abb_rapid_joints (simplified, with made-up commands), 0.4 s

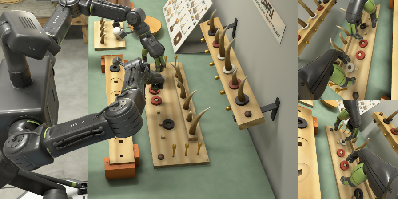R joints 113 6 -104 94 86 -49 47, 454 136 70, 0 0 -100, 68 74 0, 54, tips 15 12 124, 23 81 125, 6 82 125, -10 41 66, -22 39 60. L joints 122 69 -118 100 115 -55 -23, 485 298 68, 0 -1 -100, -68 74 0, 54, tips 15 -12 124, 24 -82 125, 6 -81 125, -10 -40 66, -21 -39 60. Torso joints 298. Base. Camera 305 -970 1089, 10 72 -69, 99 -12 2
T_ROB_R: MoveAbsJ [113.3,6.3,-104.4,93.7,85.9,-49.4,47.1], v10, fine, tool0;
T_ROB_R: g_MoveTo 54.3;
T_ROB_R: Set_thumb [14.9,12.2,124.1];
T_ROB_R: Set_index [23.2,81.4,125.4];
T_ROB_R: Set_middle [6.0,81.6,125.1];
T_ROB_R: Set_ring [-10.0,40.5,66.0];
T_ROB_R: Set_little [-21.6,38.6,59.8];
T_ROB_L: MoveAbsJ [121.8,68.5,-118.2,100.1,115.1,-55.1,-23.1], v10, fine, tool0;
T_ROB_L: g_MoveTo 54.4;
T_ROB_L: Set_thumb [14.9,-12.0,124.5];
T_ROB_L: Set_index [23.9,-81.6,125.5];
T_ROB_L: Set_middle [5.9,-81.1,125.2];
T_ROB_L: Set_ring [-10.0,-40.3,65.9];
T_ROB_L: Set_little [-21.5,-39.0,59.6];
Set_torso [298.0];
Set_base [0.0,0.0,0.0];

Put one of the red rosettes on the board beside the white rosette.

T_ROB_R: MoveAbsJ [108.8,2.4,-106.7,85.9,83.0,-47.0,46.8], v150, fine, tool0;
T_ROB_R: g_MoveTo 54.0;
T_ROB_R: Set_thumb [14.8,12.5,124.1];
T_ROB_R: Set_index [23.3,81.9,125.4];
T_ROB_R: Set_middle [5.9,81.7,125.2];
T_ROB_R: Set_ring [-10.0,40.7,65.9];
T_ROB_R: Set_little [-21.4,38.6,59.9];
T_ROB_L: MoveAbsJ [115.5,62.9,-117.9,93.9,115.2,-49.3,-23.8], v150, fine, tool0;
T_ROB_L: g_MoveTo 54.6;
T_ROB_L: Set_thumb [14.8,-12.1,124.5];
T_ROB_L: Set_index [24.3,-81.6,125.5];
T_ROB_L: Set_middle [5.9,-81.5,125.3];
T_ROB_L: Set_ring [-10.0,-40.2,65.4];
T_ROB_L: Set_little [-21.2,-39.0,59.6];
Set_base [0.0,0.1,0.0];
